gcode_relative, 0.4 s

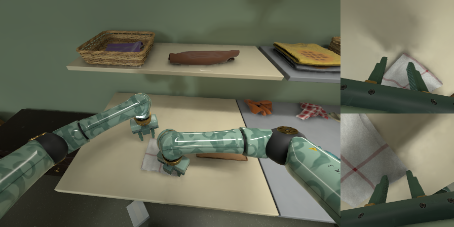R 352 13 848, 1 -6 -100, -42 -91 5, 39. L 489 154 870, 0 -1 -100, 39 -92 1, 44. Base. Head 6 46. Camera 136 8 1407, 69 7 -72, 10 -99 0

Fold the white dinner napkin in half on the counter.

T2 G91 G1 X1.6 Y-7.1 Z-5.2 A0.0 B0.3 C-13.5 S44.0
